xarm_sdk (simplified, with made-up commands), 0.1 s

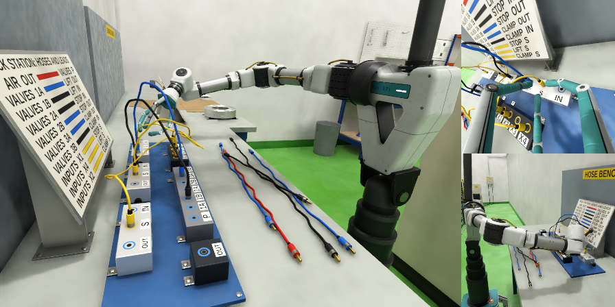R 705 -397 102, 53 63 -57, -4 -65 -76, 30, tips 0 -21 199, 21 12 199, -17 8 198. Base. Camera 682 523 354, -29 -89 -35, -96 29 6
arm.set_servo_cartesian([705.3, -396.9, 102.0, -126.6, -18.4, -26.7])
arm.set_gripper_position(144)
arm.move_thumb(0.0, -20.6, 198.7)
arm.move_index(21.3, 12.1, 199.2)
arm.move_middle(-16.7, 8.1, 198.1)
base.move(0.0, 0.0, 0.0)

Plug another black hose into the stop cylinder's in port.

arm.set_servo_cartesian([674.8, -434.8, 135.7, -130.0, -17.5, -25.2])
arm.set_gripper_position(272)
arm.move_thumb(0.0, -33.7, 199.6)
arm.move_index(31.6, 18.1, 199.7)
arm.move_middle(-29.4, 16.7, 199.7)
base.move(-0.2, 0.0, 0.0)
